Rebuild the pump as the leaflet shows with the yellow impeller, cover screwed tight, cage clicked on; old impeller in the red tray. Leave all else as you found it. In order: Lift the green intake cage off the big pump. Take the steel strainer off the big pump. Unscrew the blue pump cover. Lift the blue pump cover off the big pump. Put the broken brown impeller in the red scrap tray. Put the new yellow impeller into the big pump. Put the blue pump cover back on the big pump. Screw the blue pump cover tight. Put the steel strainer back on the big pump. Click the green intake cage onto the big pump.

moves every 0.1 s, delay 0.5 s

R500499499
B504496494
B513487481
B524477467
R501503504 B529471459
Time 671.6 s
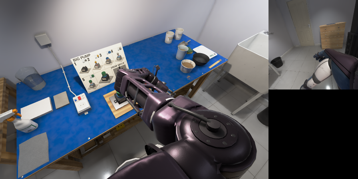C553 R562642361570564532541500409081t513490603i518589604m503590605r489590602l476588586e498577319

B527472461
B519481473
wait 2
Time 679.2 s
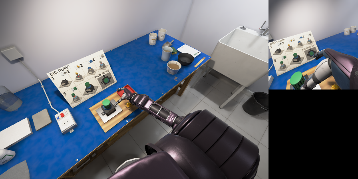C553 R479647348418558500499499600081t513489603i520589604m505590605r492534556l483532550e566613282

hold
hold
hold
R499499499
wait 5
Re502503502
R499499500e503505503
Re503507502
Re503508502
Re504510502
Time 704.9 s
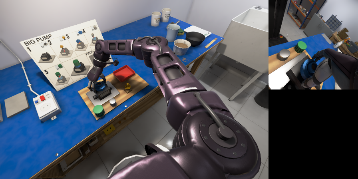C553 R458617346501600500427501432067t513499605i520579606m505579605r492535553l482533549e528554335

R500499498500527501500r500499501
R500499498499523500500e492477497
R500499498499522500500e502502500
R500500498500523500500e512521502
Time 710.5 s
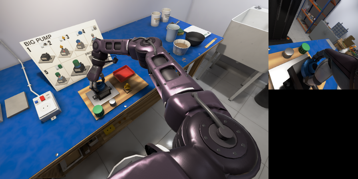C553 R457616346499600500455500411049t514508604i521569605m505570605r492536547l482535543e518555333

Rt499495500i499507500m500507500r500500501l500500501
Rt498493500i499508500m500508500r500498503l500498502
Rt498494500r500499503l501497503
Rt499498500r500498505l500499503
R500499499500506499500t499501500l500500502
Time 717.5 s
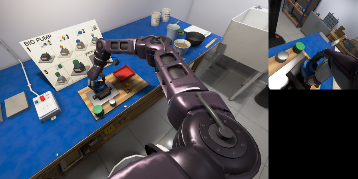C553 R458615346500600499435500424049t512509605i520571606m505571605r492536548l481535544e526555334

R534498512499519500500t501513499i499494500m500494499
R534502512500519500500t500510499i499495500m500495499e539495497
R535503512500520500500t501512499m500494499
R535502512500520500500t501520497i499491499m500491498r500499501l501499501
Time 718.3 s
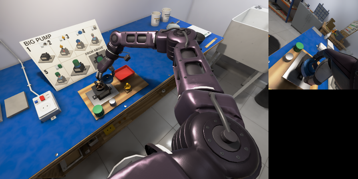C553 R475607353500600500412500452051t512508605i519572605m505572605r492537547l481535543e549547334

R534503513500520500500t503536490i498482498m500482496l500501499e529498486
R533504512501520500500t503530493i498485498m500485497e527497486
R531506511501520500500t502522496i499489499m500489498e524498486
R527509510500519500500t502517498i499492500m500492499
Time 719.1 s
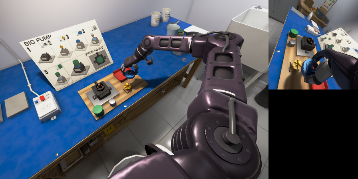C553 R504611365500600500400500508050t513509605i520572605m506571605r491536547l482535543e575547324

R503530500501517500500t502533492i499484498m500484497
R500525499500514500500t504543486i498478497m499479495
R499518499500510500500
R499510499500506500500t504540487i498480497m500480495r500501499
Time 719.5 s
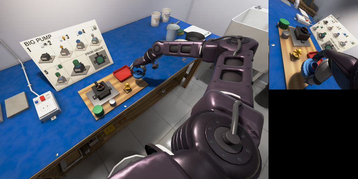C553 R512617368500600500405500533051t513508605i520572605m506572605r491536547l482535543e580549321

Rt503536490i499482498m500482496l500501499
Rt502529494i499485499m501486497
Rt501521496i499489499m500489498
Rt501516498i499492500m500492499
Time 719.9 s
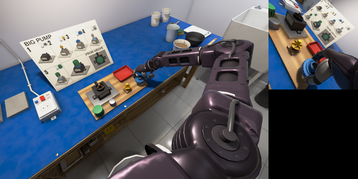C553 R513629369500600500416500554049t513510605i520572605m505571605r491535548l481534544e578551322

R499500499t501511499i499495500m500495499
R499504500t501509499i499496499m500496499
R500508500499500500500t501515499i499494500m500494499
R500509500498500500500t502524496i499489499m500489498r500499501l501499501
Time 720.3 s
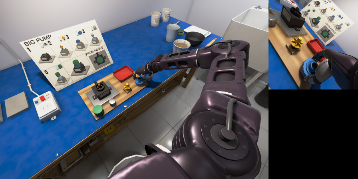C553 R513630369500600500417500556050t513509605i520572606m506571605r491536547l481535543e578551322

R500508500498500500500t503535491i498482498m500483496
Rt503540487i498479497m500480495
R499501499r500501499
Rt503537489m500481495l500501499
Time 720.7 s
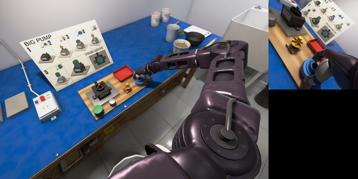C553 R513632369500600500417500556051t513508604i520572605m505572605r491536547l481535543e577552323

Rt502532491i499482498m500483496
Rt501524495i499486499m500487498
Rt500512499i499494500m500494499
R499498499t500501500i499500500m500501500l500499501
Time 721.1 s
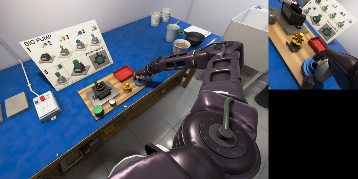C553 R513634369500600498417501556049t513510605i520572605m505571605r491536548l482534544e576553323

Rt500498500i500503500m500502500
R500498499t500497500i500505500m500504500
Rt500487499i500512500m500511500r500500501l501499502
R499498499t500488499i500509500m500511500r500498505l501498503
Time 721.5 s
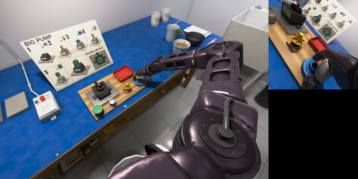C553 R513634369500600498417501556051t513509605i520572605m506572605r491536547l481535543e576553323

R499492498t500493500i500502500m500505500r500499503l501499505
R499482498i500496500m500498500r500498505e506492497
R499478499t500502500r500499504e507491496
R500480499t500502500r500499504e507492496
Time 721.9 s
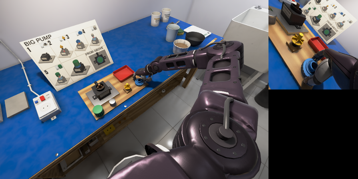C553 R514634369500600498417501556067t513501605i520582606m506579605r492536548l482534544e576552323

R500487499r500500502l500500501e504497497
R499494499r500500502l500500501
Rr500500501
R499499499
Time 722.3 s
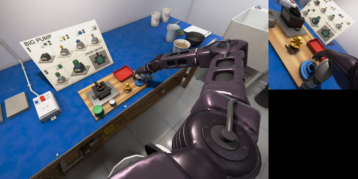C553 R513628369500600498417501556070t513497605i520580606m505580605r492534553l482533548e578550322

hold
hold
Rt500499500i499502500m499494499
Rt500496500i497505500m499475491
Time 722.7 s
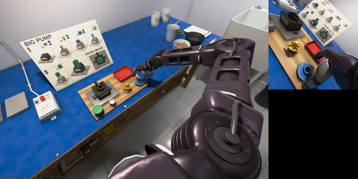C553 R514625369500600498417501556069t513499604i520580605m505580605r492534555l482533550e579549321

Rt500493500i495508499m499463476
Rt500492499i494507498m500465465
Rm501480469
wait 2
Rm500500495
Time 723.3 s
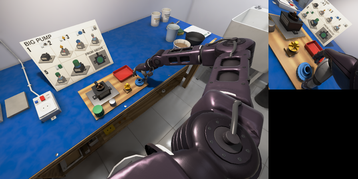C553 R514625369500600498417501556064t513495604i517585605m504556596r492534555l482533550e579549321

R499498499499501501500t500506501i500493500
R496490497498504504500t500511501i500488500
R492482496496508508500t500514501
R489476495494512511500t500513500i500489500
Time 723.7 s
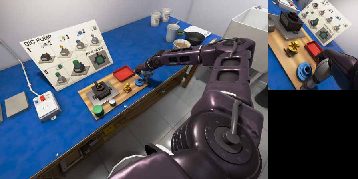C553 R514625369500600498417501556059t513490603i513586605m505537566r492534555l482533550e579549321

R487474494493513513500t500512500i500487500
R485476492493513513500t500512500i500487500
R484480491493514513500t500512500i500495500
R481483490493514514500t500505500i500498500
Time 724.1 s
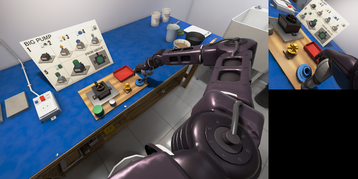C553 R511620368491599494422497562042t513501605i513574605m505537562r492534555l482533550e580549320

R479486489493514514500t501509499i501488498m500500499r500500499
R478490488493513513500t500502500i500497500m501500500r500500501
R476494486493513513500t501513497i501487497m500500499r500500499
R474497485493514513500t502527491i503477491m500500498r500500498l501500498
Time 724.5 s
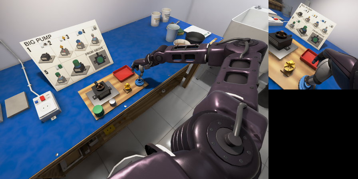C553 R505611365474596488435492575023t513514605i513562605m505537562r492534555l482533550e584548318

R473500484493514514500t499498501i499504501m500500501r499500500l500500501
R472500484493514514500t499490502r500500501
R472500484492514514500i498516504l500500501
R471500484493514514500t500493501
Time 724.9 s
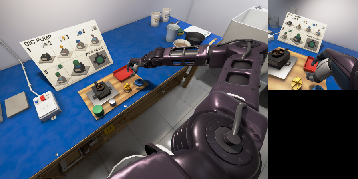C553 R496606361454588486453489587013t513521604i513556605m505537562r492534555l482533550e584549318

R471501485493514514500e481516510
R469503484493515514500
R467505485493513513500
R467512489495509509500
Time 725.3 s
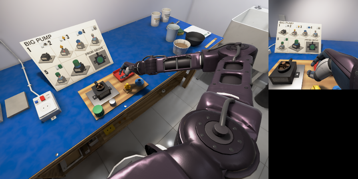C553 R484606354435575488473492596014t513521604i513558605m505537562r492534555l482533550e580554320

R469518494498505504500
R473518497
R479513499
R488508499500500500500
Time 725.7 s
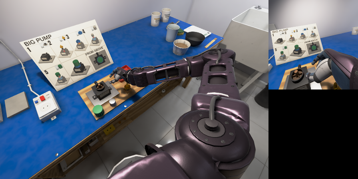C553 R471607348421561496494498600017t513519604i513560605m506537563r492534556l482533550e571562325

hold
R499501499
R499500499
hold
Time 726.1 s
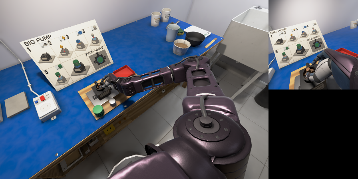C553 R459614347418558498498500600017t513519605i513560605m506537563r492534556l482533550e560570327

hold
Rt500502500i500499500
Rt500506500i500495500
hold
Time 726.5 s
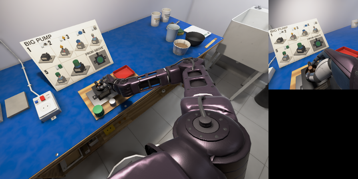C553 R459615347418557498498500600017t513519605i513560605m506537563r492534556l482533550e559571327

Rt500505500i500495500
Rt500504500i500495500
Rt500504500i501495500
Rt500504500i501495500
Rt500505500i501495500
Rt500501500i500497500
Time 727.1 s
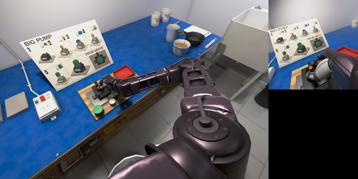C553 R459615347418557498498500600009t513524605i513555605m506537563r492534556l482533550e559571327

Rt500505498i500495498m500500499r500500499
Rt500509496i501491496m500500497r500500497l500500498
R500492499t501510497l501500498
R500480499t501510497i501491497m500500497e503488503
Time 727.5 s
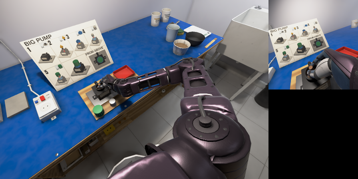C553 R459615347418557498498500600004t513528605i513551606m506537563r492534556l482533550e559571327

R500469499m500500497r500500498l501501498e503480505
R500465499r500500498l500500498
R506471509500502500500m500500497r500500498
R517484523500506500500r500500498l500500498
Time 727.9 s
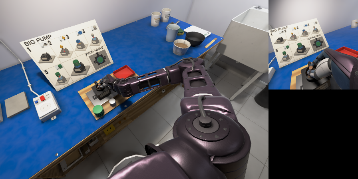C553 R459613347418557498498500600002t512528604i513549605m506537560r492534553l482533548e559571327

R527495536500510500500
R532501542500511500500m500500498r500500498l500501498
R533504544500511500500
R534505544501512500500e512494495
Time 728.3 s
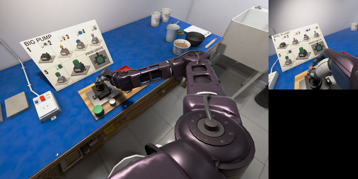C553 R460601348418557499499500600002t512529604i513549605m506537557r492534551l482533546e561563329

R533506543501512500500m500500498r500501499l500501499
R532508543500513500500
R526516535500512500500
R518524523500511500500
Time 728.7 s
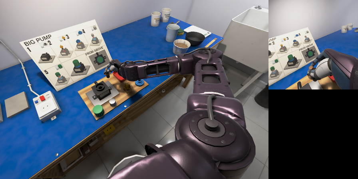C553 R472601366419557511514501599002t512529604i513549605m506537555r492534549l482534544e568561326

R509526512500509500500m500501499r499501499l500500499
R503522504500507500500e493517499
R500513500e496514498
R500505498
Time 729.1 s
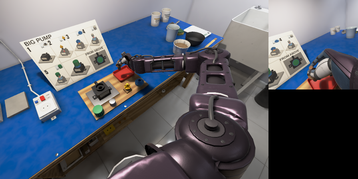C553 R485605384422557525531500595002t512529604i513549605m506537553r492534548l482535543e570561325

hold
hold
hold
R499505499
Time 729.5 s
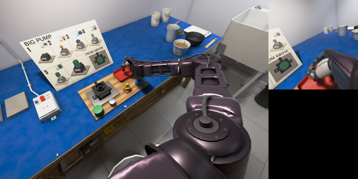C553 R488614387424557532540501592003t512529604i513549605m506538552r491535547l481535543e568567325

R499510499500500499500
R498513499499500499500
R499512499e497511498
R499511499499500500500e499511497
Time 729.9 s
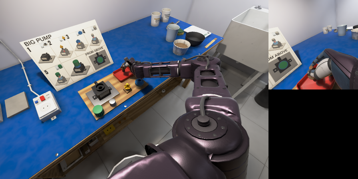C553 R488615387425557532540501592003t512529604i513549605m506538552r491535547l481535543e568567325

R499509499499500500500e499509497
R499505499
hold
hold
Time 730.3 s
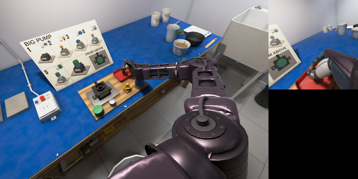C553 R488620387425558532540501592003t512529604i513549605m506538552r491535547l481535543e567570324

R500499499t501507498i501493498r500501500
R501499499t500502499i500498499r500501500
Rt500499500i500501500r500499500e502504497
Rt500497500i500503500r500499500
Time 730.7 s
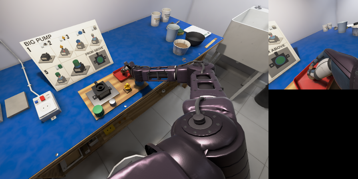C553 R487622387425558531540502592003t512529604i513549605m506538552r491535547l481535543e566573324

R500498499t500495500i499505500
R501497499t500487500i499513500m500499504r500499503l500499503
R508491496t500490500i499511500m500500504
R516485490i500507500m500500505r500499506l501498505
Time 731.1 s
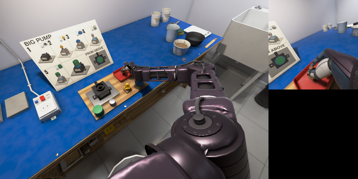C553 R488622387425558531540502592005t512527604i513551605m506538552r491535547l481535542e567573323

R522482478m499500505l501499502
R523484467500499499500m499500505
R521491456m500499504r500500502l500500501
R516498449501498499500m500500502r500500502
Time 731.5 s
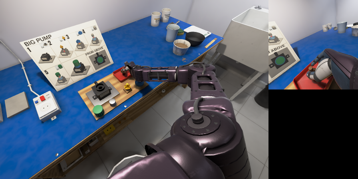C553 R489621386425558531540502592019t512518604i512561605m506537555r491534549l481534545e568573322

R513502449501498499500
R511502453501498499500m500500501l500500501
R508501462l500500501
R506501472500499499500l500500501
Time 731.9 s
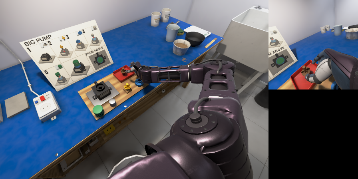C553 R498615374426559531539501592022t512516604i513563605m505537561r491534554l482533547e580565318

R503502484l501500501
R501501492500499500500l501500501
hold
Rl500500501
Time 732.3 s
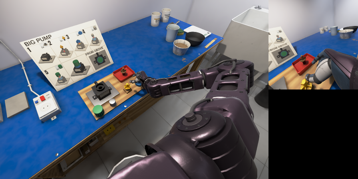C553 R504615356426560530538500593022t512516604i513563605m505537562r491534555l482533548e587562313

hold
hold
hold
hold
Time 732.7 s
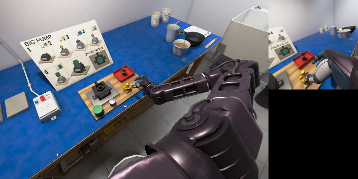C553 R505616351426560530537499593022t512516604i513563605m505537562r491534555l482533549e588561312

R498501500
hold
R499500500
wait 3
R490507503t500502500i500498500
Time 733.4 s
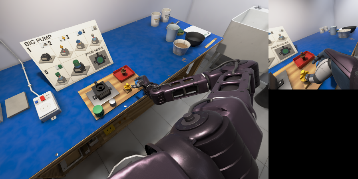C553 R504616351426560530537499593022t512516604i513563605m505537562r491534555l482533550e587562312

R481514506t501507499i501493499m500500499r500500499l500500499
R478516507499500500500t500501500i500498500m500499500r501500500l501500500
R481514506t501506499i501494499m500500499r500500499l500500499e484516508
R488509504t500501500i500499500m500500501r500500501l501500500
R494504502t500505499i500494499m500500499r500500499l500500499
R498501500t499498501i499503501m500500501r500500501l500500501
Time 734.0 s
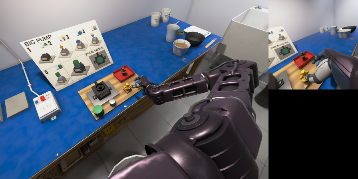C553 R501619353426560530537500593019t512517604i513561605m505537562r491534555l482533550e585566314

Rt500498501
R499500499t500497501
hold
hold
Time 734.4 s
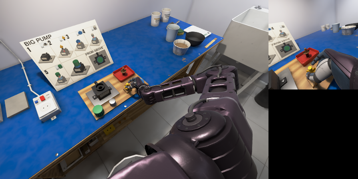C553 R496623355426560529537500593013t513521604i513557605m505537562r492534555l482533549e580570316

Rt500505500i500494500
hold
Rt500505500i500493500
Rt500504500i501493500
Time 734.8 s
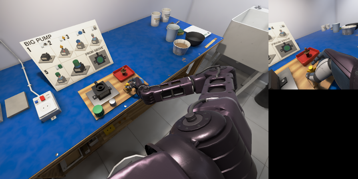C553 R496623355426560529537500593016t513519604i513560606m505536562r492534556l482533550e580571316

Rt500504500i501493500
Rt500504500i501493500
Rt500504500i501493499
Rt500503499r500500499
Rt500508497i501491496m500500498r500500498l500500498
